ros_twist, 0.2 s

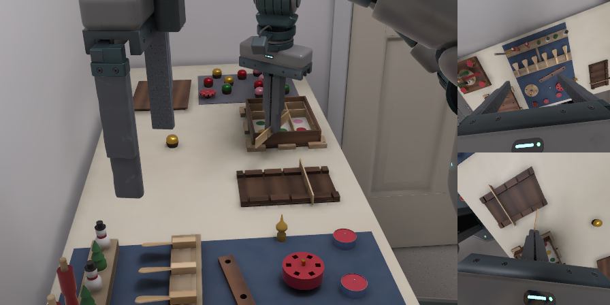R 479 -81 84, 2 -5 -100, 90 -43 4, 2. L 583 432 303, 0 0 -100, 0 -100 0, 128. Base. Camera 438 910 563, 11 -87 -48, -99 -12 -3

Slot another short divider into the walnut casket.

right_twist: {linear: {x: -0.015, y: -0.189, z: -0.001}, angular: {x: -0.10, y: -0.08, z: -1.26}}
right_gripper: {position: 0.000}
left_twist: {linear: {x: 0.000, y: 0.000, z: 0.000}, angular: {x: 0.00, y: 0.00, z: 0.00}}
left_gripper: {position: 0.128}
cmd_vel: {linear: {x: 0.000, y: 0.000}, angular: {z: 0.00}}
